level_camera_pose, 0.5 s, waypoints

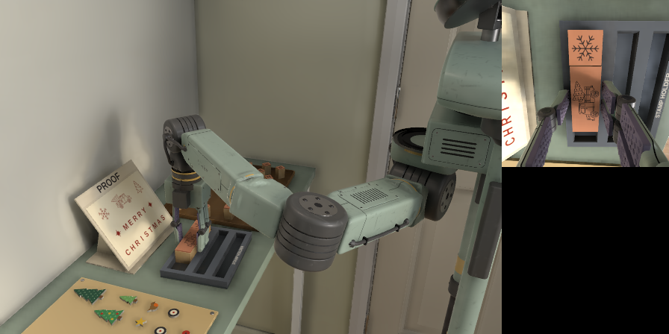R -130 592 903, 0 100 0, 97 0 -26, 43. Base. Camera 633, 0 42 91, 100 0 0
R467648476500600500597500474043 B500500500

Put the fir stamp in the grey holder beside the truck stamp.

R468642476500600500597500474043
